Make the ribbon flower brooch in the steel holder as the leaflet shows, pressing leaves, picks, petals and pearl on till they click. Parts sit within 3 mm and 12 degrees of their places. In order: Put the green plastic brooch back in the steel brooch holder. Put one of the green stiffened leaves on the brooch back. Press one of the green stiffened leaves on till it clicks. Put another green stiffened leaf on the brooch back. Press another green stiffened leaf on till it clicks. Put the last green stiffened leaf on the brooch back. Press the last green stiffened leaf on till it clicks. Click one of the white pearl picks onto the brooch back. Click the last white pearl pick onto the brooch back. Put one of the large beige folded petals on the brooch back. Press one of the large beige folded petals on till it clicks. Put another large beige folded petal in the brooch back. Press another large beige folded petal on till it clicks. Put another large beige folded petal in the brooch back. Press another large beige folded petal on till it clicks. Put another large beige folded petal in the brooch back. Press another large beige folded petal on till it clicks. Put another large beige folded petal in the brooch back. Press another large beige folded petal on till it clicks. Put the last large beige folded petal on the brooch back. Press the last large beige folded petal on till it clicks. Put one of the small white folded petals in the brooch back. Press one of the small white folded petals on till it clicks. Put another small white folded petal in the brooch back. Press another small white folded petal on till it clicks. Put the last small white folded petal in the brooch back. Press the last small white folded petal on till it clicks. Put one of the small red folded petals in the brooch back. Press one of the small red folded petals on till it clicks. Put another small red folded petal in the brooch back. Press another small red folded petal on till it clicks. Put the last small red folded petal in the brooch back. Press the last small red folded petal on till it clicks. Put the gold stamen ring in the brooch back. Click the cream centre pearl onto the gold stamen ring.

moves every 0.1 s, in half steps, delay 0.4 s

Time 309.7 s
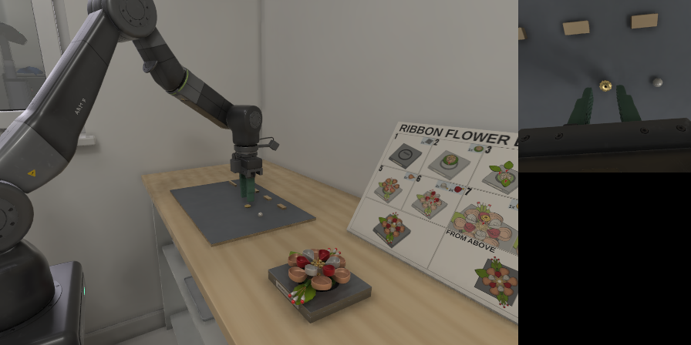C515 R493580460500600500547500412032e434464415

R498524499
R499524497
R499516497
R499510497
R500504500
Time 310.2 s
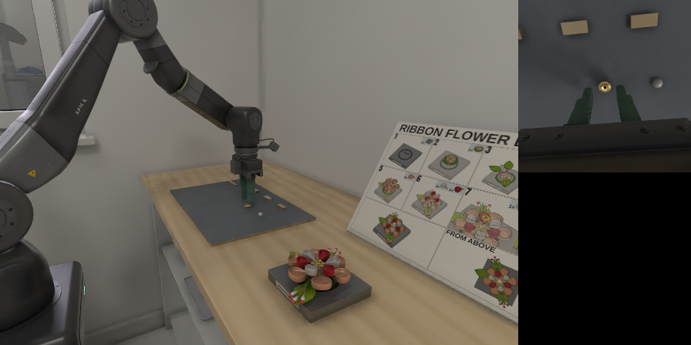C515 R493581459500600500547500412032e435464415

hold
hold
R499498497500500500475
hold
hold
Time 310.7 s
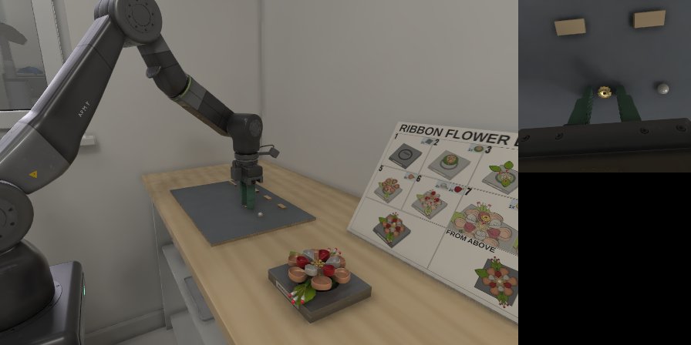C515 R493585459500600500547500412032e436466416

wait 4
R498492499
R498484499
R498474499
R499470497
R499478497
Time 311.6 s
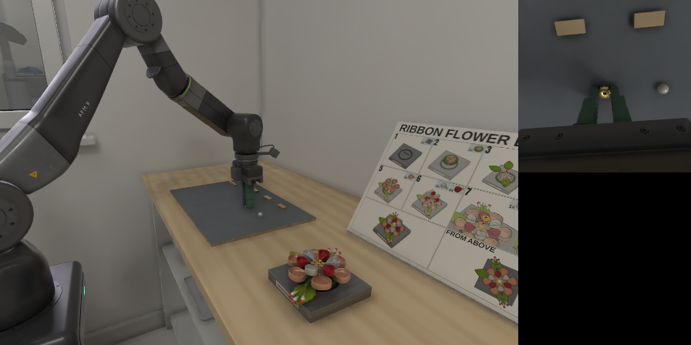C515 R493585459500600500547500412017e436466416

hold
hold
hold
R506476481
R515454458
